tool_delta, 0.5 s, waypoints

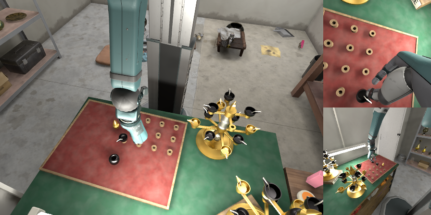R -92 588 364, -41 80 45, 54 61 -58, 5, tips 15 33 124, 16 61 126, 6 44 74. Base. Camera 700, 3 77 64, 100 -3 0

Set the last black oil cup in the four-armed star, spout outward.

R482504538499497496501t500500500i500500500m500500500 B500500500
